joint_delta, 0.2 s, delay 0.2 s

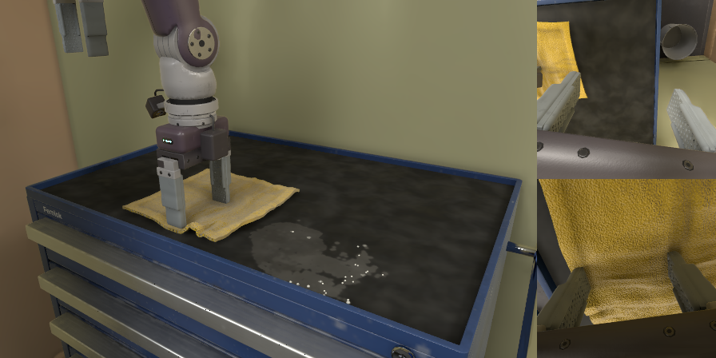R joints 1 47 35 79 0 19 74, 461 -192 16, 0 0 -100, 97 26 0, 84. L joints -24 28 5 109 0 38 24, 413 31 227, 0 0 -100, 0 100 0, 94. Torso joints 926. Camera 167 -679 274, 61 70 -36, 75 -66 -1

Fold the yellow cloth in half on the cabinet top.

R609519488477490513401500 L500501500498500501500500
